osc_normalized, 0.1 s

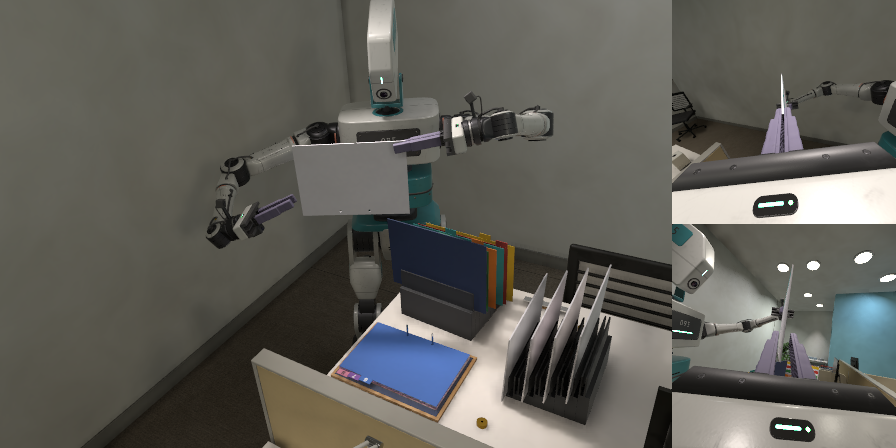R 498 -266 1185, 6 90 42, 100 -6 0, 20. L 515 43 1337, -6 -98 -18, -100 6 0, 3. Base. Camera 1846 84 1891, -86 -14 -50, -11 99 -11

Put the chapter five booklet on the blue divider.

[0.003, 0.085, 0.031, 0.000, 0.000, 0.000, 0.69, 0.000, 0.000, 0.000, 0.000, 0.000, 0.000, 0.99, 0.000, 0.000, 0.000]
